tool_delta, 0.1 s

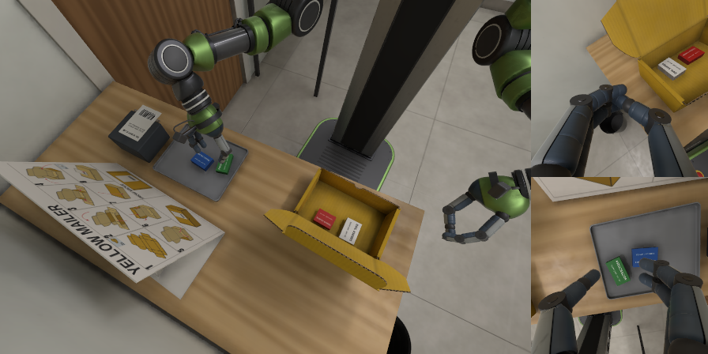R -172 561 327, -12 98 -17, -83 -1 55, 54, tips 0 -36 146, 12 35 147, -12 35 146. L 362 536 98, -61 56 -56, -43 35 83, 0, tips 0 -3 141, 12 1 144, -12 1 144. Base. Camera 670, -4 91 41, 100 5 0

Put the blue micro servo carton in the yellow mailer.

R499544530500500501501t500500500m500500500 L500500500500500500501t500481487i500516490m500516490 B500500500
